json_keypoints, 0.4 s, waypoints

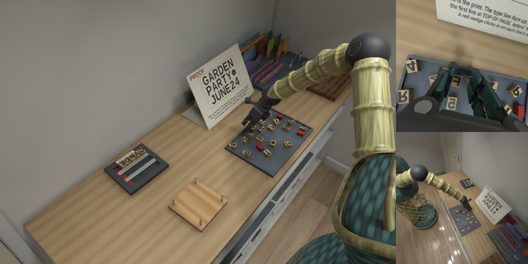R 746 -634 87, 38 0 -93, 2 -100 1, 35. Base. Camera 124 343 1149, 50 -50 -71, -70 -71 1
{"arm": {"points": [700.1, -634.2, 198.5, 745.0, -606.8, 87.1, 746.1, -662.0, 87.7]}, "base": [0.0, 0.0, 0.000]}

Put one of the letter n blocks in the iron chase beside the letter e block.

{"arm": {"points": [670.7, -683.5, 185.1, 723.4, -662.2, 75.9, 716.4, -717.0, 75.8]}}
